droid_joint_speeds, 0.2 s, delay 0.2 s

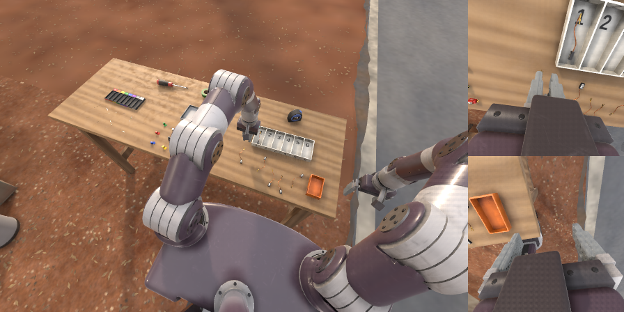R joints 24 29 36 92 0 24 -24, 405 -343 117, 0 0 -100, 0 -100 0, 94. L joints -4 55 18 73 0 32 4, 539 159 73, 2 0 -100, 1 -100 0, 15. Torso joints 776. Camera 6 23 836, 47 18 -86, 36 -93 0

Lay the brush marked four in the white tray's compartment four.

[0.00, 0.00, 0.00, 0.00, 0.00, 0.00, 0.00, 0.00, 0.01, -0.01, 0.01, 0.02, 0.00, -0.01, -0.01, 0.84, 0.000]
